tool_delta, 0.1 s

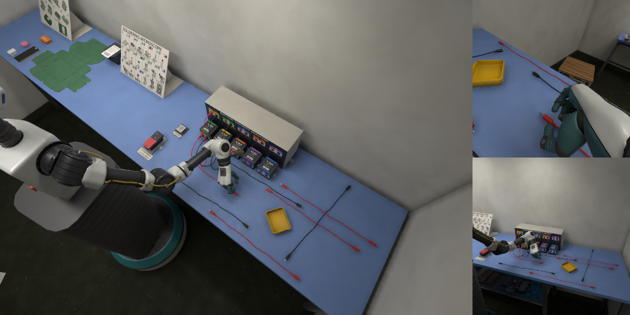R -30 1156 475, 43 89 -15, -30 -2 -95, 12, tips 17 28 107, 17 67 108, 7 43 74, -10 40 66, -21 39 60. Base. Camera 1207, -2 87 49, 100 3 0

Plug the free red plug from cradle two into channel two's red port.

R486510515498495507501t500500500i500500500m500500500r500500499l500500500
